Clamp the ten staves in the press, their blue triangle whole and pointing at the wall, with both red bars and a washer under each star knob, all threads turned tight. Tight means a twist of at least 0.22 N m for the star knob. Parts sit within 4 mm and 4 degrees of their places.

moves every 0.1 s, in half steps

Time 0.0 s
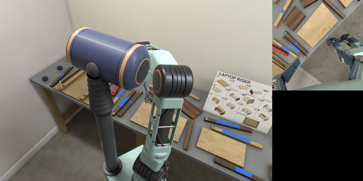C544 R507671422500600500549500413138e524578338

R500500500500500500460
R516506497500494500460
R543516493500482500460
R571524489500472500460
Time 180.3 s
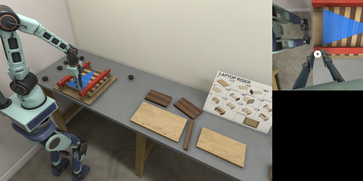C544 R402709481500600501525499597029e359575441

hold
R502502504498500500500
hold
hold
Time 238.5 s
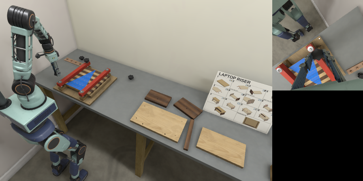C544 R353706515500600501429499571042e369579452

R520504447498440500500e467484460
R513526465498460500500e501500492
R507526484498480500500e518506505
R504514496e512504507
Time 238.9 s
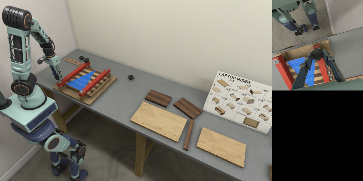C544 R355710509500600500414500551042e367578447

R500504498500498500500e504500504
R500502500e502500500
hold
hold
hold
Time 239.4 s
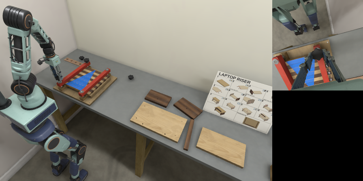C544 R355711508500600500413500550042e368578448

R500504500
R502510500
R502512500
R500512500
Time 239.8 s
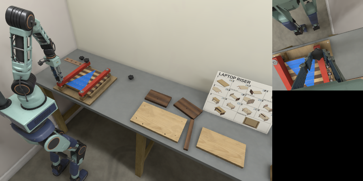C544 R356713508499600500413500550042e369579449

R500510500
R500508502
R500506502
hold
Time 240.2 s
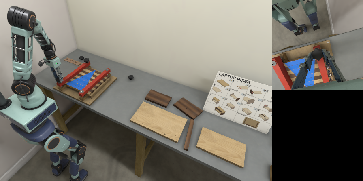C544 R355714508500600500413500550042e370580451

hold
R502502502500550498500
R502502502500600498500
R502502502500618498500
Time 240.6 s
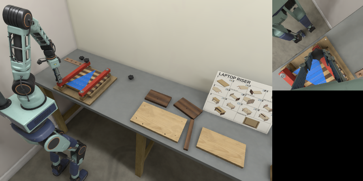C544 R355714508500600500445500584042e366578451

R502502500500618498500
R502502500500620498500
R502502500500620498500
R502502500500618498500
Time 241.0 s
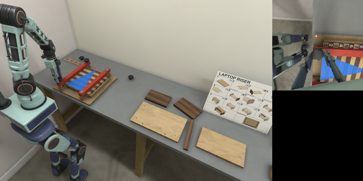C544 R355714508500600500531500595042e359577452

R502502500500620498500
R502502500500618500500
R502502500500618500500
R502502500500622498500
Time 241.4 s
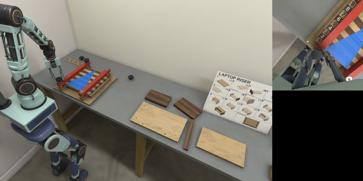C544 R355714508500600500588500547042e355577452

R502502500500622500500
R502502500500622500500
R502502500498618500500
R502502500500618500500
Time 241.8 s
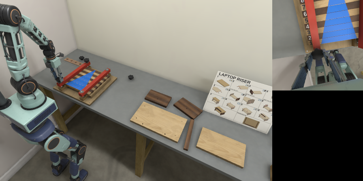C544 R355714508500600500587500450042e353576452

R502502500500618500500
R502500500500620500500
R502500500500620500500
R502498500500618500500
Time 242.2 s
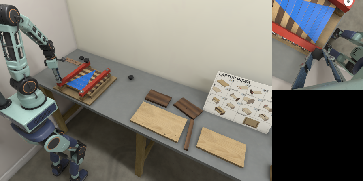C544 R355714508500600500516500401042e352576453

R502496500500620500500
R502494500500618500500
R502494500500620500500
R502492500500618500500
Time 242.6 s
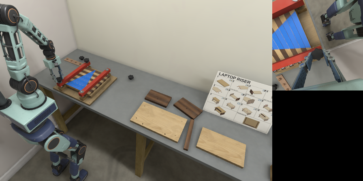C544 R355714508500600500433500426042e350576453

R502492500500610500500
R502490500500568500500
R502490500500524500500
hold
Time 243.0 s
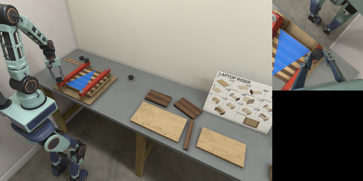C544 R355714508500600500409500459042e350576453

hold
R500500498
hold
R500500498500500500500
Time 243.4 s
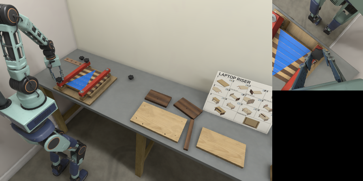C544 R355714508500600500409500459042e350576453

hold
R500500500
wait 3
R500500500500500500515
hold
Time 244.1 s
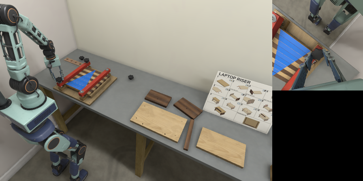C544 R355714508500600500409500460044e350576453

hold
hold
hold
R500498500500470500500
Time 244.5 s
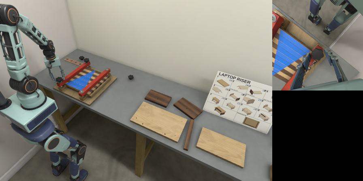C544 R355714508500600500410500457057e350576453

R502494500500422500500
R502492500500392500500
R500496500500386500500
R500500500500386500500
